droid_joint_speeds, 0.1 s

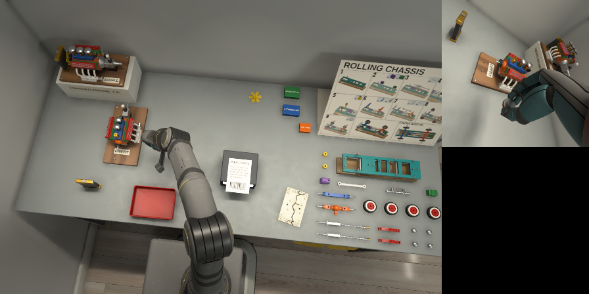R joints 12 20 34 110 29 29 -67, 458 214 133, -1 0 -100, 48 88 -1, 15, tips 14 24 104, 18 53 105, 4 52 105. Torso joints 522. Base. Camera 145 -33 1153, 31 3 -95, 11 -99 0

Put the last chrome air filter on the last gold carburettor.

[-0.51, 0.56, -0.04, -0.85, -0.43, 0.40, 0.05, 1.00, 0.000, 0.000, 0.000, 0.000, 0.000, 0.000, 0.000, 0.000, 0.000, 0.000, 0.000, 0.000, 0.00]
